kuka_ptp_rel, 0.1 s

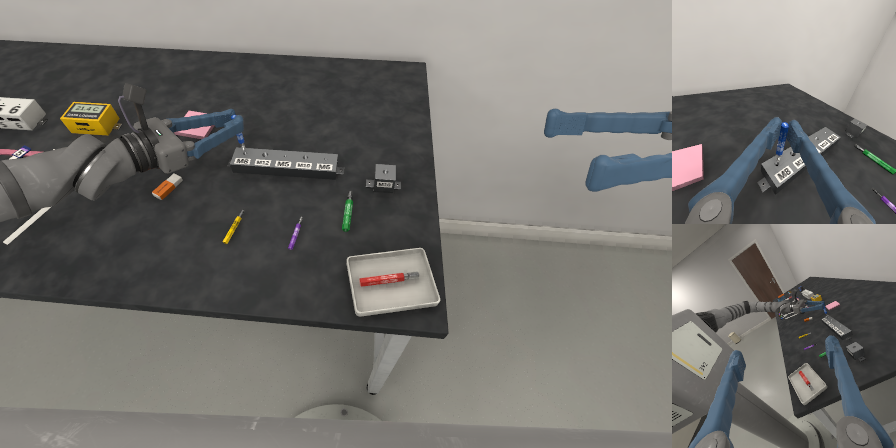R joints 14 38 24 119 -96 116 -57, 387 -248 295, 9 98 -19, 92 -15 -35, 124. L joints 61 66 -86 103 -139 -10 36, 629 217 113, 70 -69 -21, -70 -71 -1, 9. Camera 91 2 565, 56 2 -83, 3 -100 0

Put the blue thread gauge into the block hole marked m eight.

L: PTP_REL {A1 -0.38, A2 -0.21, A3 0.15, A4 -0.33, A5 0.10, A6 -0.22, A7 -0.20}
L: GRIP(5.0)
